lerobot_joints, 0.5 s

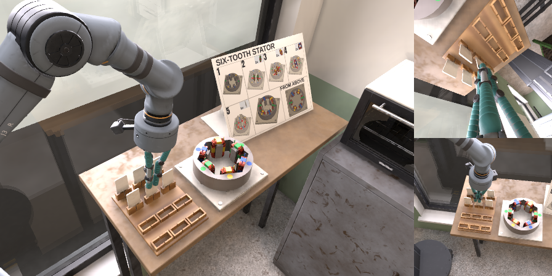R joints -52 68 45 91 -16 63 -15, 512 29 90, -15 5 -99, -30 -95 0, 8. Torso joints 917. Base. Camera 125 -336 727, 65 35 -67, 52 -85 6
{"j1.pos": -52.3, "j2.pos": 67.5, "j3.pos": 44.7, "j4.pos": 90.9, "j5.pos": -16.4, "j6.pos": 62.8, "j7.pos": -15.3, "grip.pos": 6, "t1.pos": 916.6, "forward.pos": 0.0, "left.pos": 0.0, "turn_left.pos": 0.0}

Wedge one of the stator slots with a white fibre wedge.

{"j1.pos": -49.9, "j2.pos": 65.0, "j3.pos": 38.5, "j4.pos": 89.9, "j5.pos": -19.0, "j6.pos": 70.9, "j7.pos": -14.8, "grip.pos": 0, "t1.pos": 916.7, "forward.pos": 0.0, "left.pos": -0.1, "turn_left.pos": 0.0}
